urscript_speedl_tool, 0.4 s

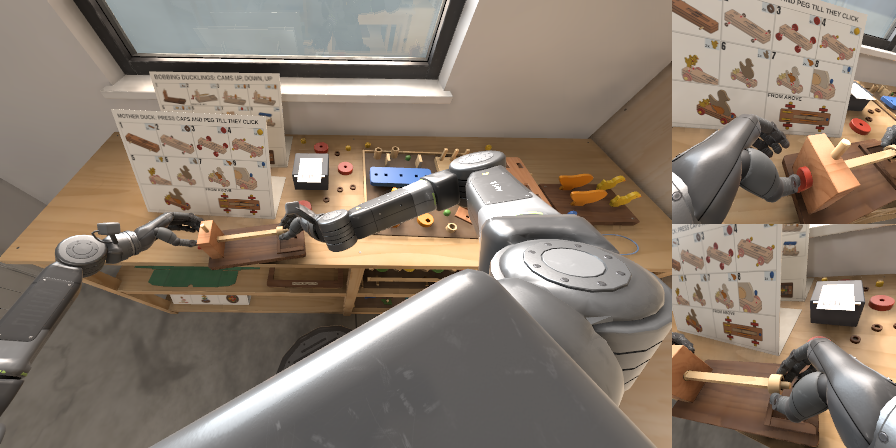R -142 539 332, -70 71 -11, -4 11 99, 22, tips 15 27 124, 21 66 126, 4 63 125, -12 58 121, -28 60 109. L -374 540 323, 73 67 12, 16 0 -99, 40, tips 15 -19 124, 21 -75 125, 4 -75 125, -12 -75 122, -27 -77 110. Base. Head -27 55. Camera 603, 1 83 55, 100 -1 0

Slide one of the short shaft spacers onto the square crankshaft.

speedl(in_tool([0.061, -0.011, 0.060, 0.00, 0.00, 0.00]), a=5) # right
rq_move(236) # right
set_thumb([0.000, -0.007, 0.002]) # right
set_index([0.001, 0.001, -0.002]) # right
set_middle([0.000, 0.002, 0.001]) # right
set_ring([0.000, 0.000, 0.000]) # right
set_little([0.000, 0.000, 0.000]) # right
speedl(in_tool([0.000, 0.000, 0.000, 0.00, 0.00, 0.00]), a=5) # left
rq_move(148) # left
set_thumb([0.000, 0.000, 0.000]) # left
set_index([0.000, 0.000, 0.000]) # left
set_middle([0.000, 0.000, 0.000]) # left
set_ring([0.000, 0.000, 0.000]) # left
set_little([0.000, 0.000, 0.000]) # left
set_base([0.000, 0.000, 0.000])
set_head([0.00, 0.00])
